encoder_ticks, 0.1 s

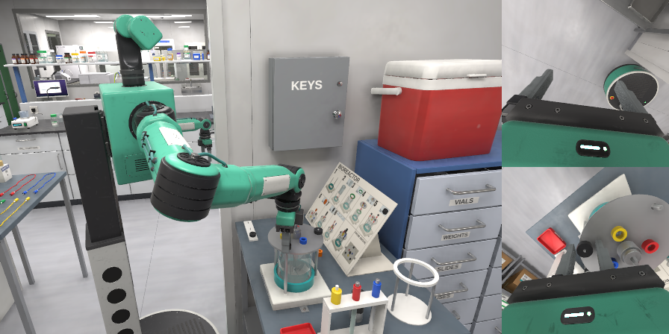R joints 97 97 -118 126 -103 74 -110, 356 -484 206, 0 0 -100, 63 78 0, 35. L joints 7 64 -8 86 64 -88 0, 482 627 130, 0 0 -100, 0 -100 0, 110. Torso joints 825. Base. Camera -71 -1137 736, 41 84 -35, 90 -44 -2
3154,3153,709,3482,873,2890,797,35,2125,2775,1962,3028,2778,1044,2046,110,825,0,0,2048

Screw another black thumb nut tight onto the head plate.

3145,3151,716,3481,873,2888,724,35,2125,2775,1962,3028,2778,1044,2046,110,825,0,0,2048
